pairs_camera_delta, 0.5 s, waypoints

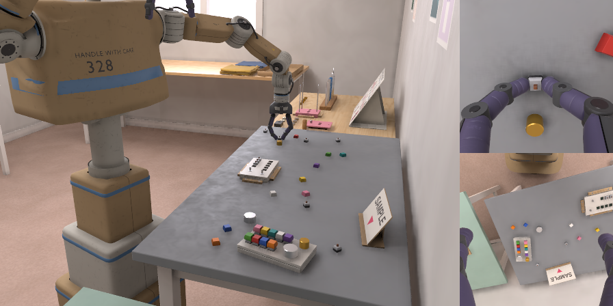R -143 -345 1018, 0 94 34, 60 -28 75, 126, tips 0 -74 146, 0 74 147. L 206 -70 1714, 0 94 35, 100 1 -5, 11, tips 0 13 147, 0 -14 147. Base. Camera 1378, -1 -94 -34

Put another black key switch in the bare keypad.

R: rotation rx=+0.0 ry=+0.0 rz=-0.1 | L: position x=-1 y=-9 z=-3 grip=-11 thumb thumb_x=+0 thumb_y=-4 thumb_z=-3 index index_x=+0 index_y=+6 index_z=-3
